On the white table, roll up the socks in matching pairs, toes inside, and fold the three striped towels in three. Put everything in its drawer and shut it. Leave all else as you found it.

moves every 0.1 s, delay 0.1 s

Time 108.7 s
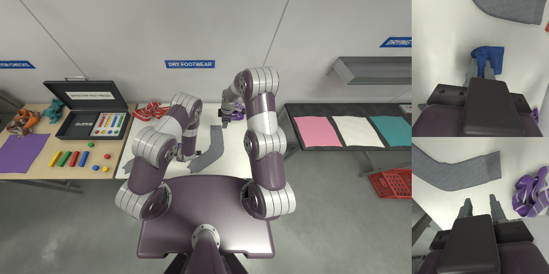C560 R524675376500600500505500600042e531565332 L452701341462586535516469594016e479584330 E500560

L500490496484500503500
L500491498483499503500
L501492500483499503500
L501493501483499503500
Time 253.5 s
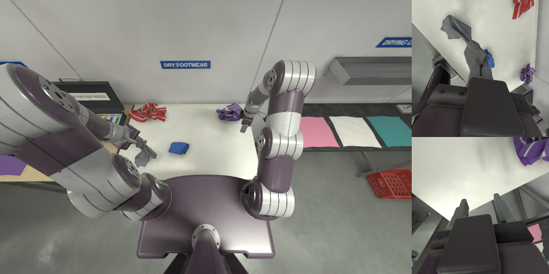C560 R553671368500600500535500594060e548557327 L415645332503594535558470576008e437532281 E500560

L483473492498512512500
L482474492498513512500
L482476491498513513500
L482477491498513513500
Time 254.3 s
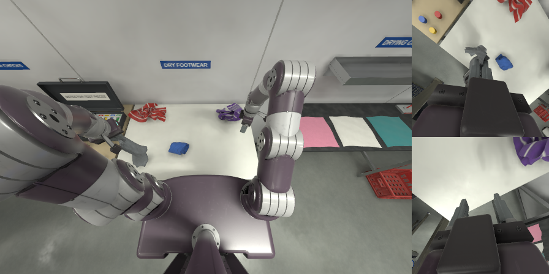C560 R553671368500600500535500594060e548557327 L401625326483593533587499549008e448529266 E500560

L483481489496513511500
L483482489494514510500
L483483488493514510500
L483484487493514510500
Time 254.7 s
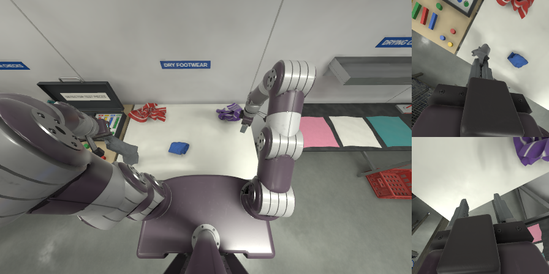C560 R553671368500600500535500594060e548557327 L394617323475591532594515531008e451529263 E500560

L484484487494514510500
L484484487494513510500
L484485486493513509500
L485486486493514509500
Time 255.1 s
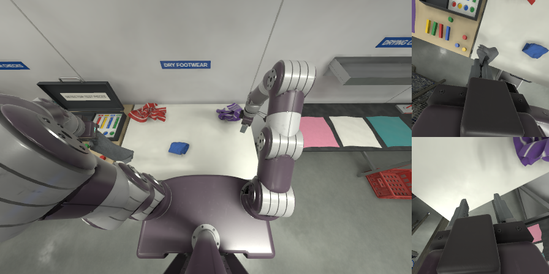C560 R553671368500600500535500594060e548557327 L387611318468590530595530510008e454529262 E500560

L485488486493514509500
L486489486494512509500
L491493490496507506500
hold
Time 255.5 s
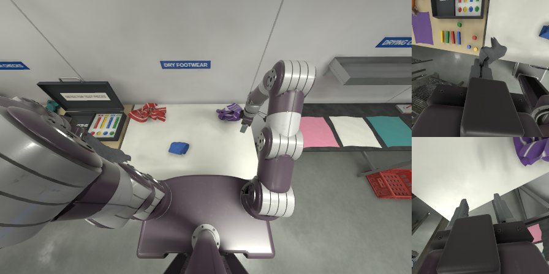C560 R553671368500600500535500594060e548557327 L381606313463589528590541489008e456529261 E500560

hold
L500499499
hold
hold
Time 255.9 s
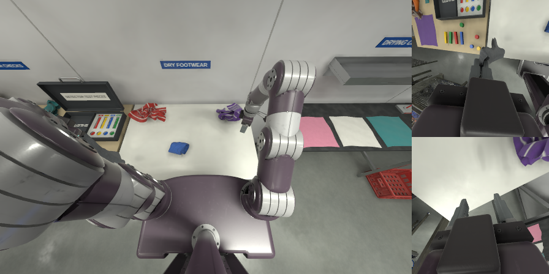C560 R553671368500600500535500594060e548557327 L381606312462588527590542488008e456529261 E500560

hold
hold
hold
hold
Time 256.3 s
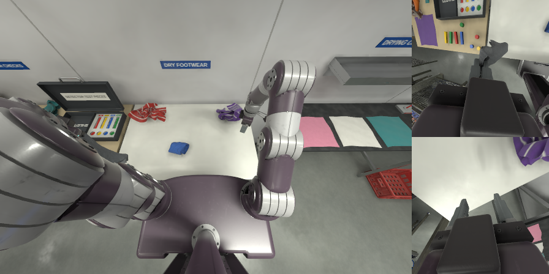C560 R553671368500600500535500594060e548557327 L381606312462588527590542488008e456529261 E500560

hold
hold
hold
hold
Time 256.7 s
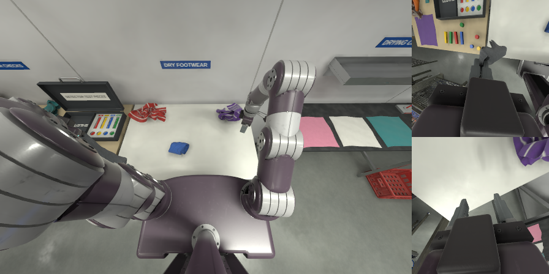C560 R553671368500600500535500594060e548557327 L381606312462588527590542488008e456529261 E500560

hold
hold
hold
hold
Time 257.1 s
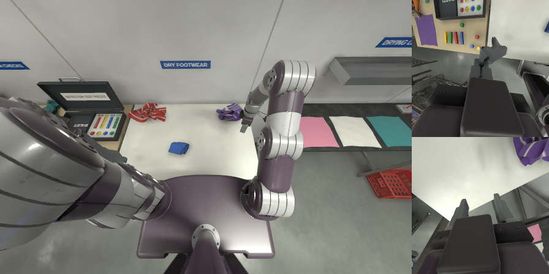C560 R553671368500600500535500594060e548557327 L381606312462588527590542488008e456529261 E500560

hold
hold
hold
hold
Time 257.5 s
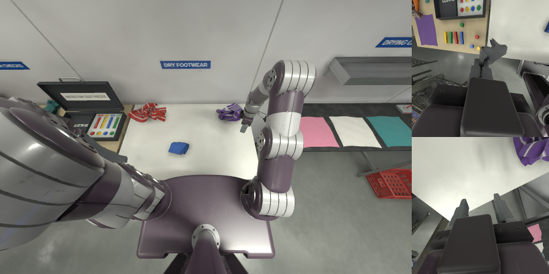C560 R553671368500600500535500594060e548557327 L381606312462588527590542488008e456529261 E500560

hold
hold
hold
hold
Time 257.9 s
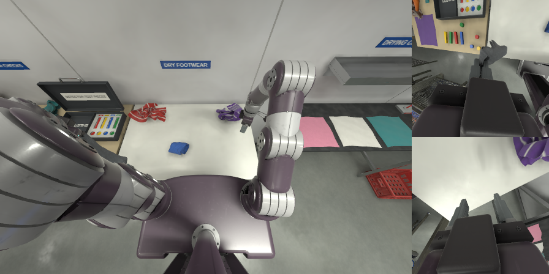C560 R553671368500600500535500594060e548557327 L381606312462588527590542488008e456529261 E500560

hold
hold
hold
hold
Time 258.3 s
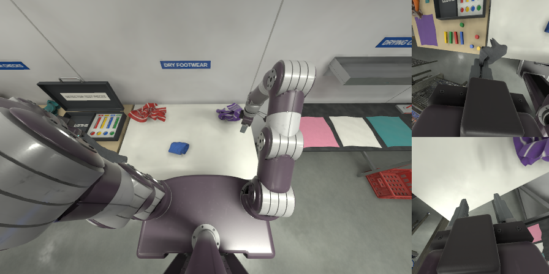C560 R553671368500600500535500594060e548557327 L381606312462588527590542488008e456529261 E500560

hold
hold
hold
hold
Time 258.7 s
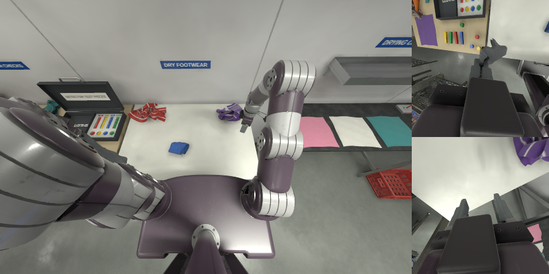C560 R553671368500600500535500594060e548557327 L381606312462588527590542488008e456529261 E500560

hold
hold
hold
hold
hold
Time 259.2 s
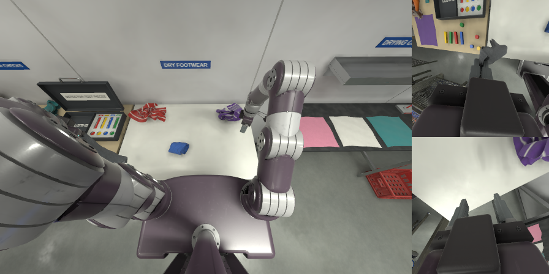C560 R553671368500600500535500594060e548557327 L381606312462588527590542488008e456529261 E500560

hold
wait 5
L490499496499500501500
L480499494498500502500
L476500493
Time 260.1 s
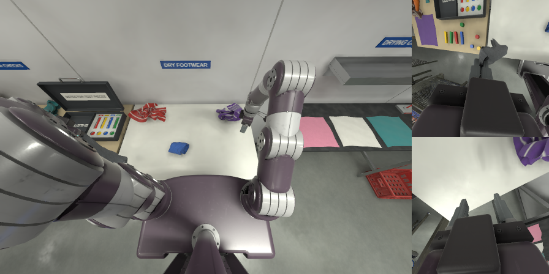C560 R552671368500600500535500594060e548557328 L378606312461588527590543488008e453529263 E500560

L476500493498500501500
L476500493497499502500
L477499493497499502500
L477499492498499502500
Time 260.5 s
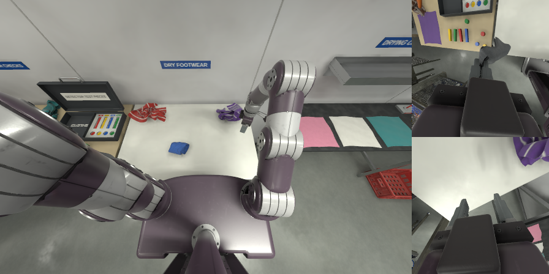C560 R553671368500600500535500594060e548557327 L368606309460589523589544487008e447528267 E500560

L478499493498499502500
L486500495
hold
hold
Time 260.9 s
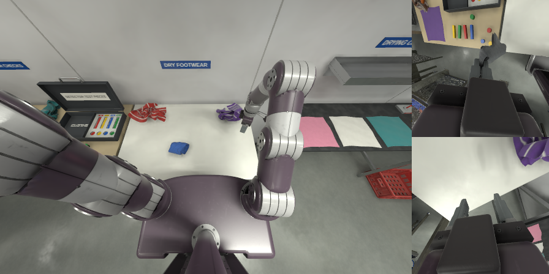C560 R553671368500600500535500594060e549557327 L361607307459589521589545487008e443529269 E500560

L502498498500500501500
hold
hold
L502507500
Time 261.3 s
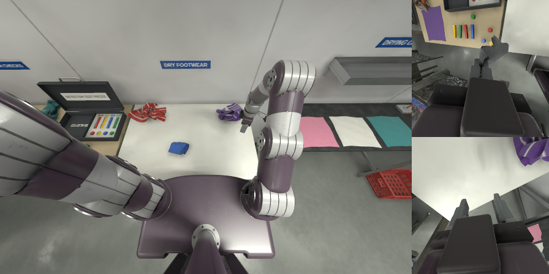C560 R553671368500600500535500594060e548557327 L361606307458588521588545487008e443529269 E500560

L506519502499500499500
L511525504499500498500
L514524506499500498500
L518521506500500497500
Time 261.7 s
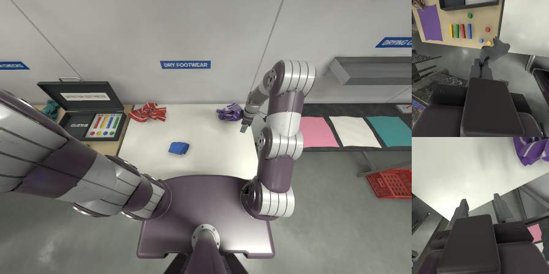C560 R553671368500600500535500594060e548557327 L364614309459589520589543486008e440529271 E500560

L523517507501499496500
L528513508502498495500
L532511510503498494500
L533512511503498494500
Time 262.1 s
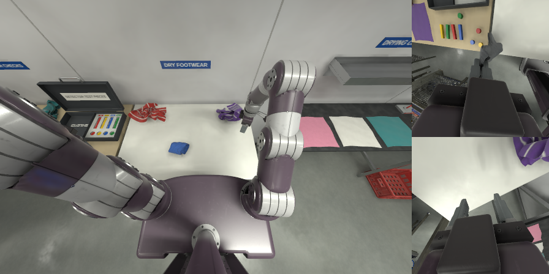C560 R553671368500600500535500594060e548557327 L374622313464591520592538489008e442529270 E500560

L532512512503498495500
L528513512503496494500
L525514513504493493500
L522516514504490493500
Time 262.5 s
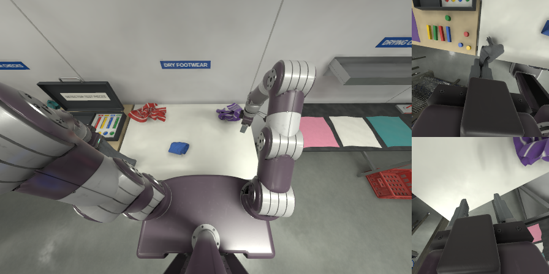C560 R553671368500600500535500594060e548557327 L386627318470593522595532495008e443529271 E500560

L520517514504489493500
L518518515504489493500
L517519516504490493500
L516519517504490493500
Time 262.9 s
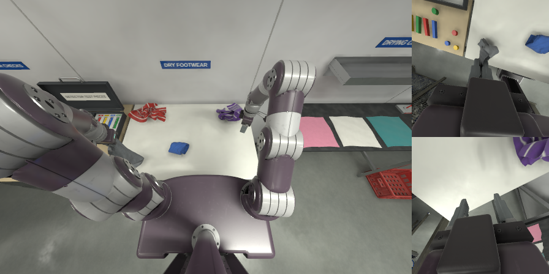C560 R553671368500600500535500594060e548557327 L394635325475594522597522512008e439531277 E500560

L514520517504489493500
L510515513504492495500
hold
L501500500501499499500
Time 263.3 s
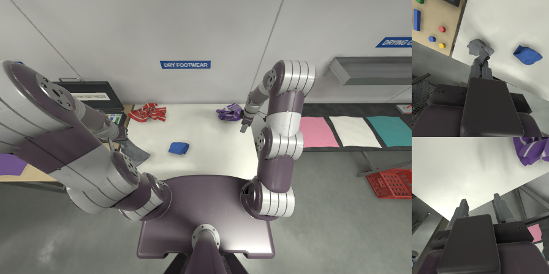C560 R553671368500600500535500594060e548557327 L399642331480595524596514525008e435532283 E500560

hold
hold
hold
hold
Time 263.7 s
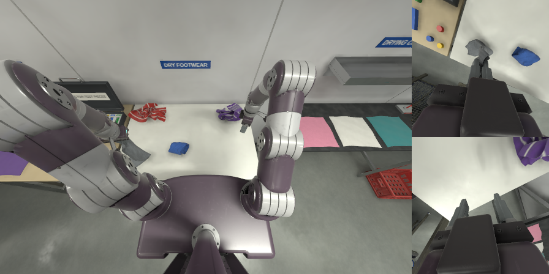C560 R553671368500600500535500594060e548557327 L398642331481595524596513525008e435532283 E500560

hold
hold
hold
hold
